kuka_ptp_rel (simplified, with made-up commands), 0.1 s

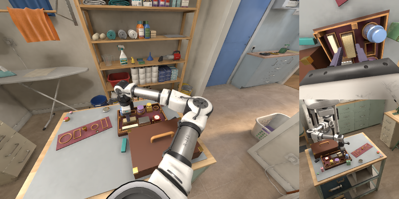R joints 55 97 -88 109 -82 89 -36, 713 2 73, 0 1 -100, 100 1 0, 40. Torso joints 616. Base. Camera 253 -23 569, 76 -20 -62, -26 -97 0

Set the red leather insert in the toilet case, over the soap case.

PTP_REL {A1 -2.55, A2 0.53, A3 0.39, A4 -0.43, A5 0.61, A6 0.19, A7 0.95}
